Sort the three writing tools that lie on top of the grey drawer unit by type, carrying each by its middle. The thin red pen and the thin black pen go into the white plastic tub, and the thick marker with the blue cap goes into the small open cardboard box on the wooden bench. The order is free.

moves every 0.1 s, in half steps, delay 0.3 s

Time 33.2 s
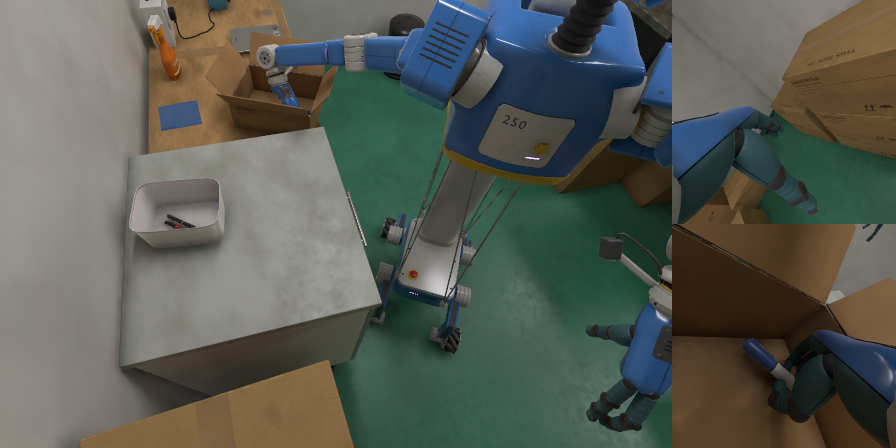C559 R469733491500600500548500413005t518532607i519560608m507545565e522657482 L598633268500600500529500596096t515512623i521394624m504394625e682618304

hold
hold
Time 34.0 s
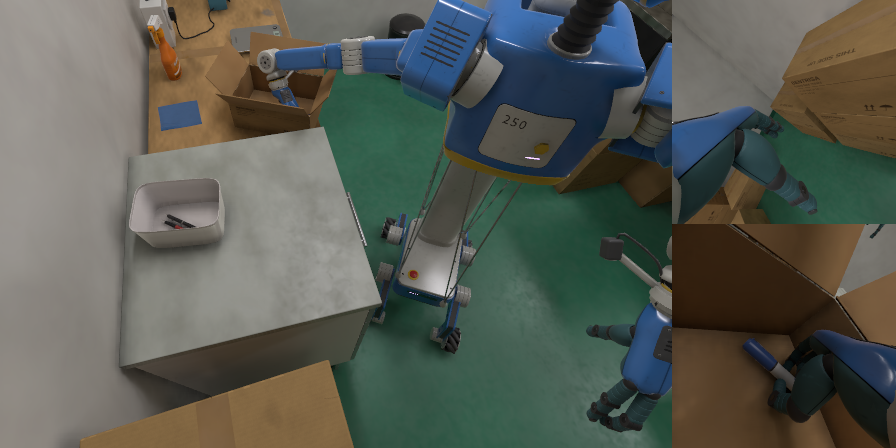C559 R469735491500600500549500413006t519532607i519560608m507545565e522657482 L598633268500600500529500596096t515512623i521394624m504394625e682618304

R502462502t498490501i498513500m500500506
R504448500t498495500m500500506
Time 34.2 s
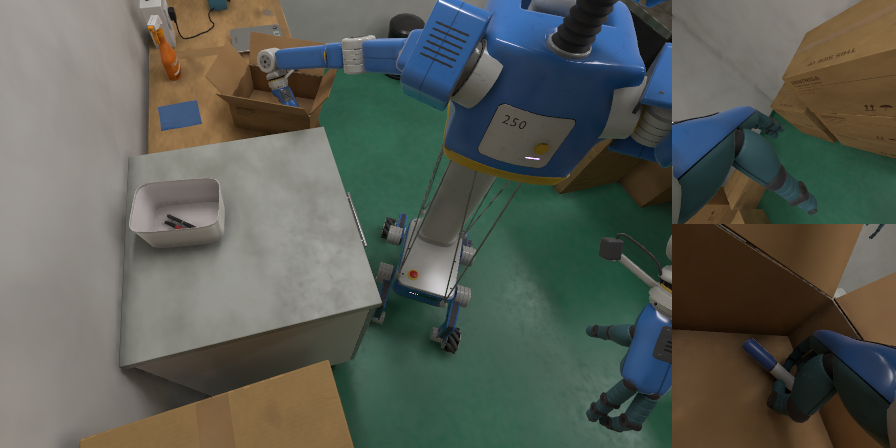C559 R469733491500600500548500413013t518526607i518565608m507544565e523657483 L598633268500600500529500596096t515512623i521394624m504394625e682618304

R502426496t499498499m499500504
R501408492t500499499m499500503
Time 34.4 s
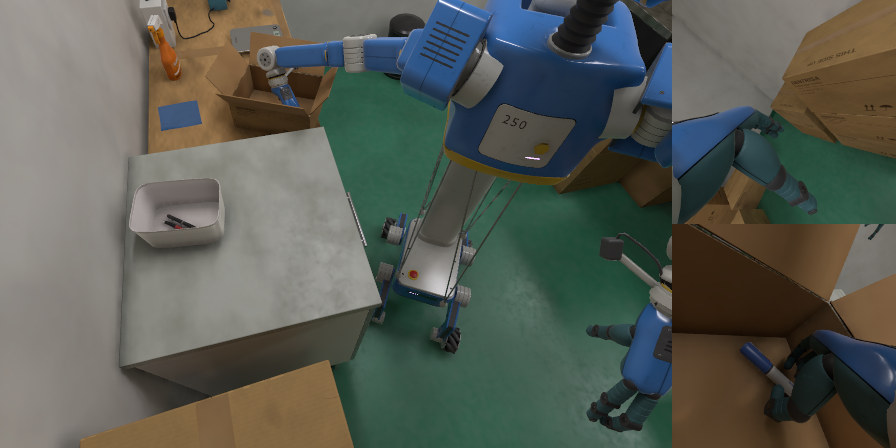C559 R469731491500600500549500413025t516519607i517574607m507543568e525656484 L598633268500600500529500596096t515512623i521394624m504394625e682618304

R501398488m500500502
R501394484
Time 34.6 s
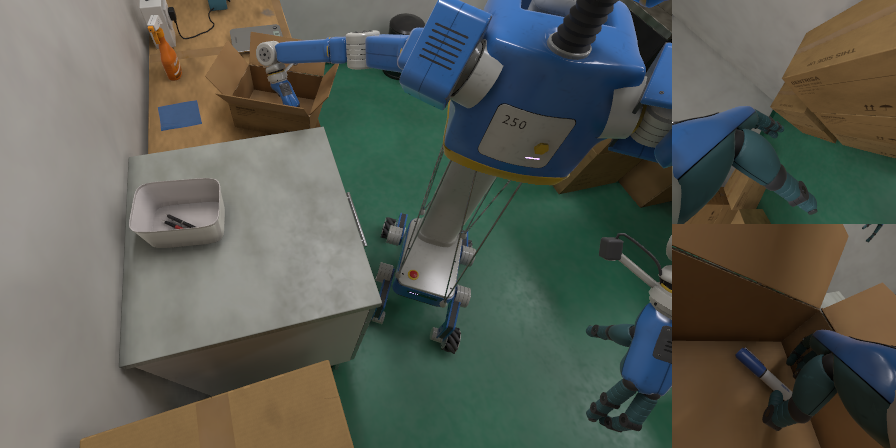C559 R469725491500600500549500413029t516517607i516578608m507544572e527653487 L598633268500600500529500596096t515512623i521394624m504394625e682618304

R499392482
R498394480e506456520
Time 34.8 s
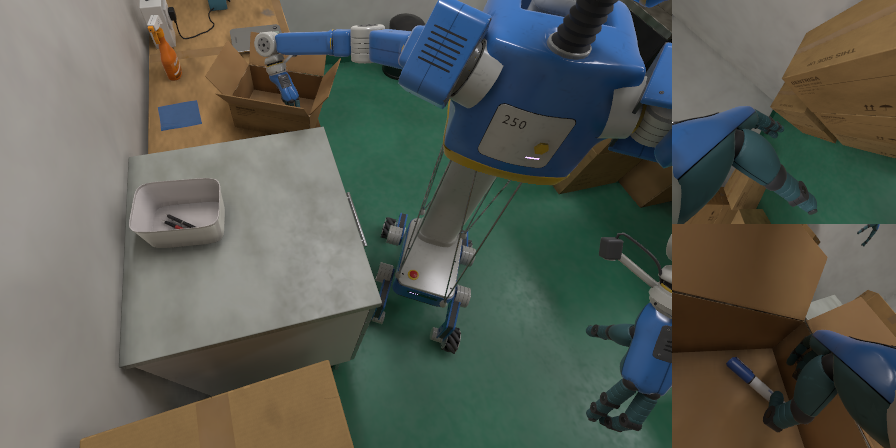C559 R469714490500600500549501413030t516516607i516578608m506544574e530649490 L598633269500600500529500596096t515512623i521394624m504394625e682618304

R498394476
R500396474
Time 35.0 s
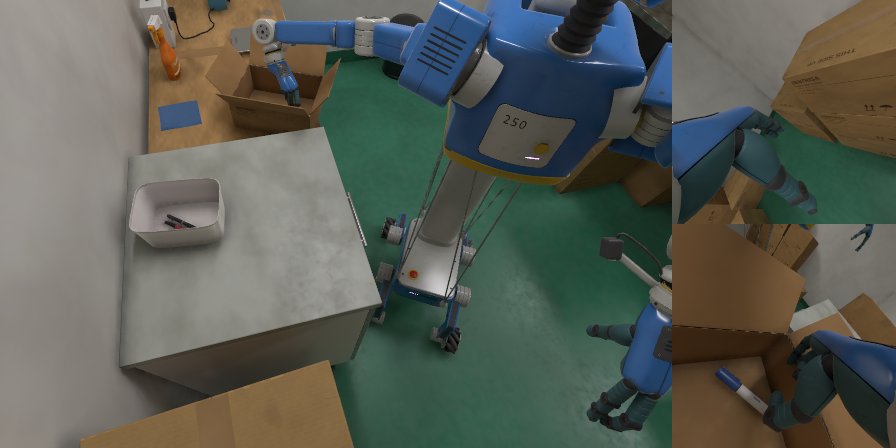C559 R469703488499600500548501413030t516516607i516578608m506544574e532646493 L599633269500600500529500596096t515512623i521394624m504394625e682618304

R498402472
R498412472
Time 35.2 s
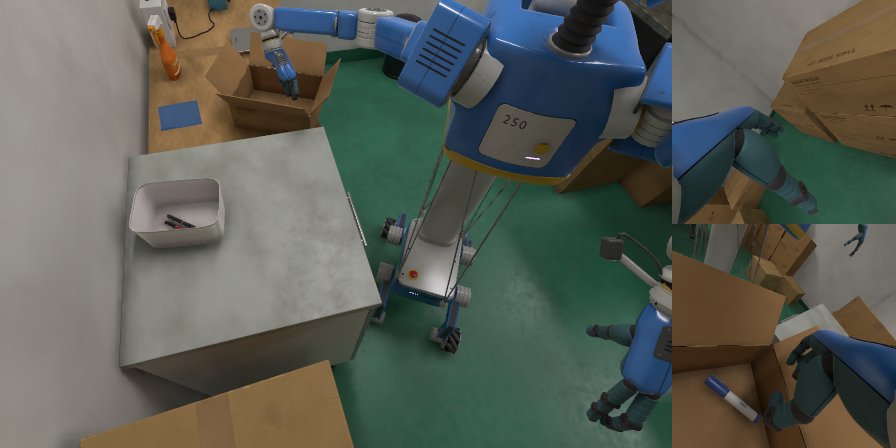C559 R468692486500600501549501413030t516516607i516578608m506544574e532641495 L598633268500600500529500596096t515512623i521394624m504394625e682618304

R498436474
R500460480
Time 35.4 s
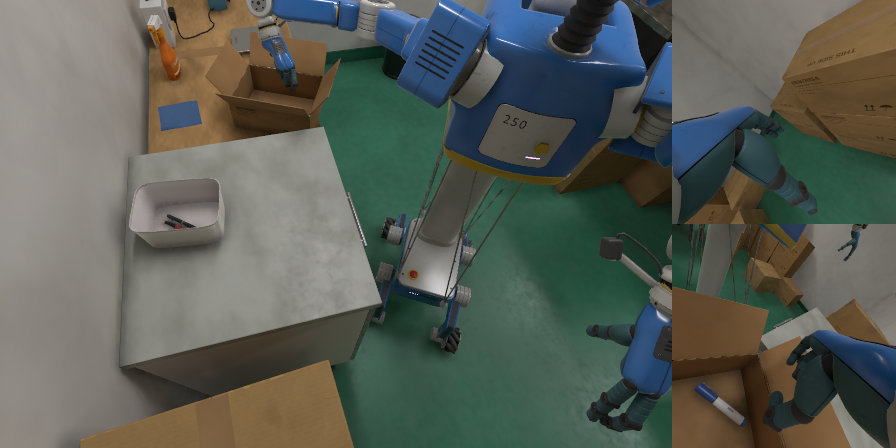C559 R468681483500600500549501413030t516516607i516578608m506544574e532637496 L598633269500600500529500596096t515512623i521394624m504394625e682618304

R501480488
hold
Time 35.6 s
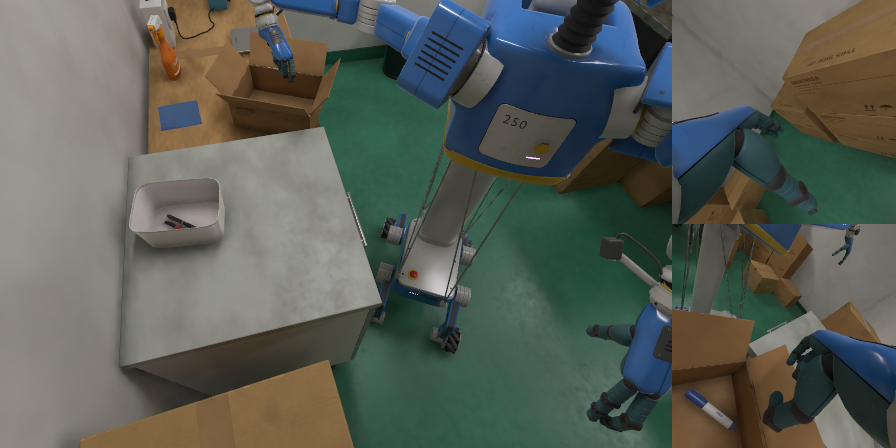C559 R467673480500600500549501413030t516516607i516578608m506544574e531634496 L599633268500600500529500596096t515512623i521394624m504394625e682618304

R502498502
hold
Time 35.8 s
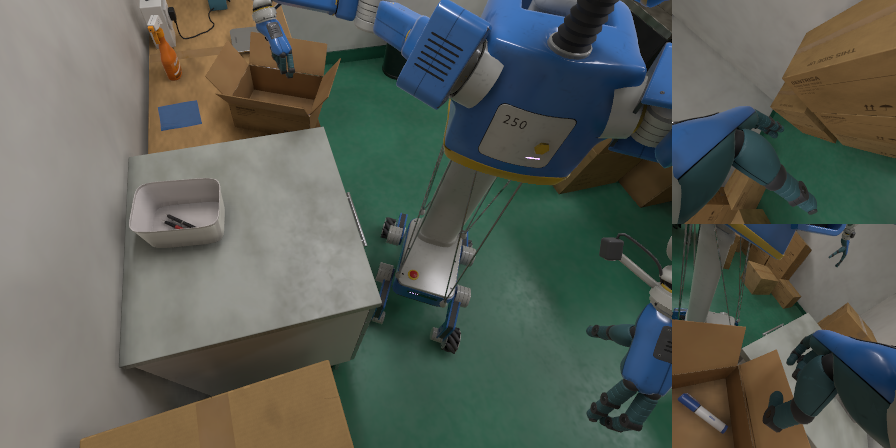C559 R467670477500600500549500413030t516516607i516578608m506544574e531634496 L598633268500600500529500596096t515512623i521394624m504394625e682618304

hold
hold
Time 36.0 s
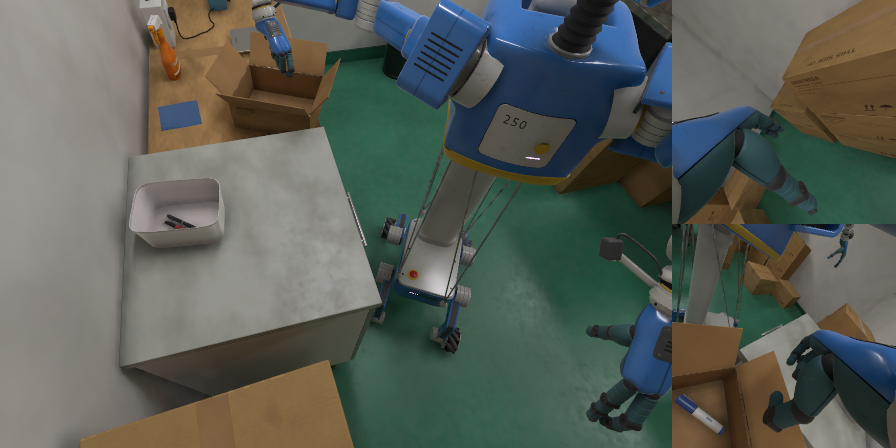C559 R467669477500600500548500413030t516516607i516578608m506544574e531634496 L598633268500600500529500596096t515512623i521394624m504394625e682618304

hold
R502500502
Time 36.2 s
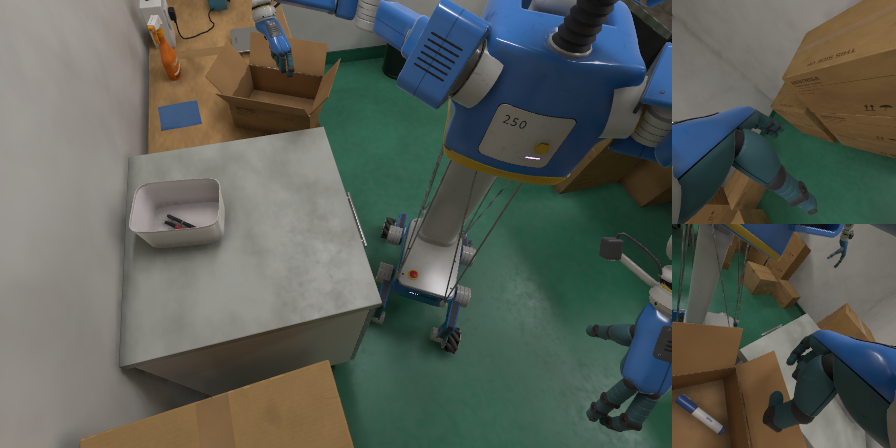C559 R467670477500600500549500413030t516516607i516578608m506544574e531634496 L598633268500600500529500596096t515512623i521394624m504394625e682618304

hold
hold
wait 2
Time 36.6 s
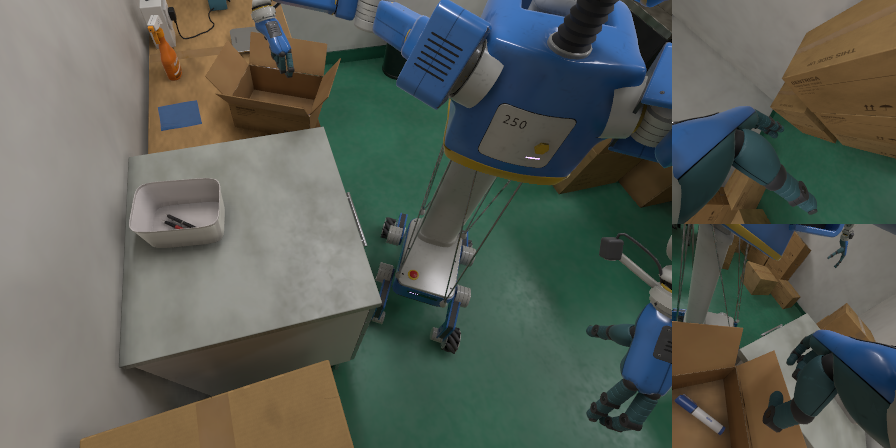C559 R467670477500600500549500413030t516516607i516578608m506544574e531634496 L598633268500600500529500596096t515512623i521394624m504394625e682618304

hold
hold
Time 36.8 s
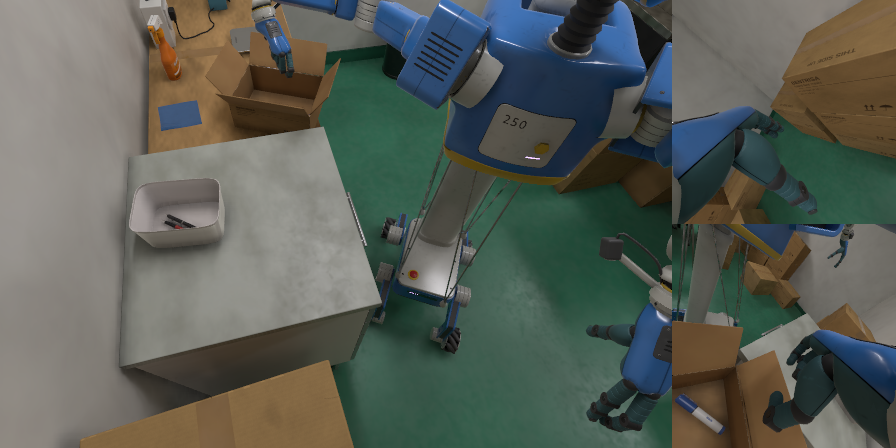C559 R467670477500600500549500413030t516516607i516578608m506544574e531634496 L598633268500600500529500596096t515512623i521394624m504394625e682618304

hold
hold
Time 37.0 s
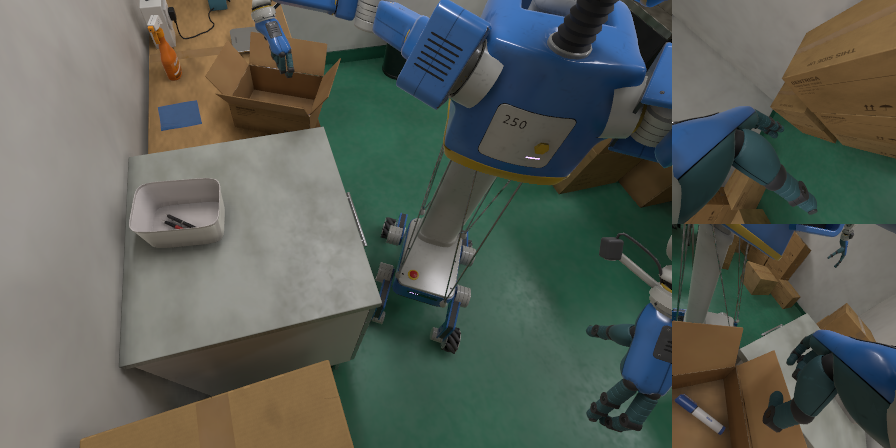C559 R467670477500600500549500413030t516516607i516578608m506544574e531634496 L598633268500600500529500596096t515512623i521394624m504394625e682618304

hold
hold
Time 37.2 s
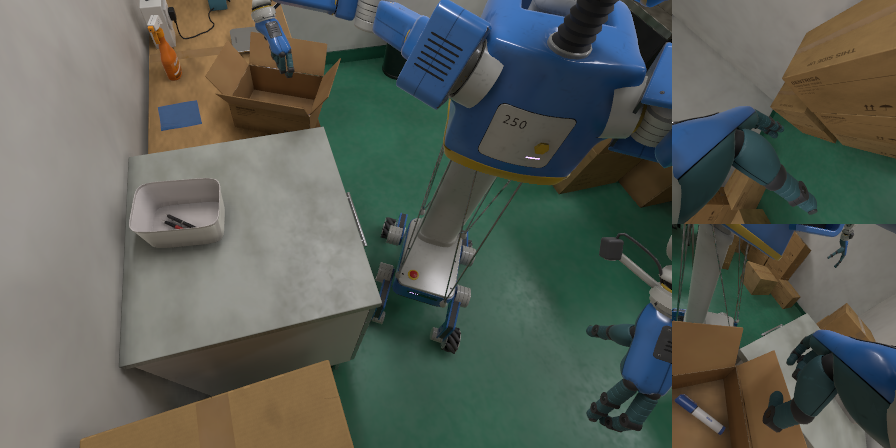C559 R467670477500600500549500413030t516516607i516578608m506544574e531634496 L598633268500600500529500596096t515512623i521394624m504394625e682618304

hold
hold
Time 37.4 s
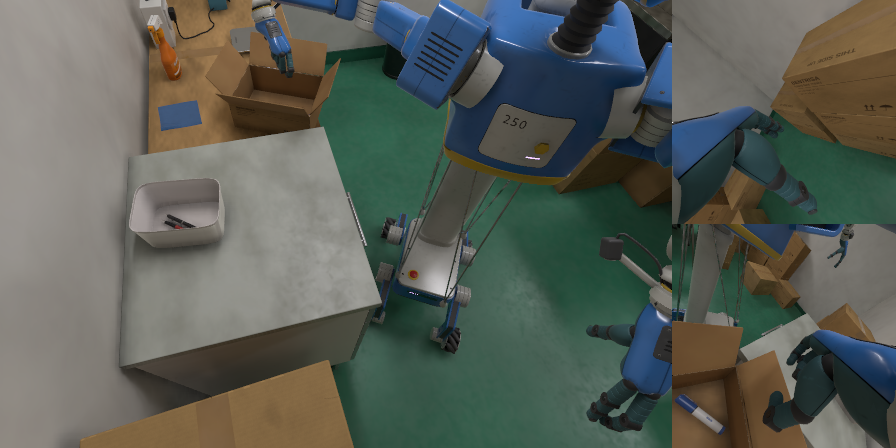C559 R467670477500600500549500413030t516516607i516578608m506544574e531634496 L598633268500600500529500596096t515512623i521394624m504394625e682618304

done
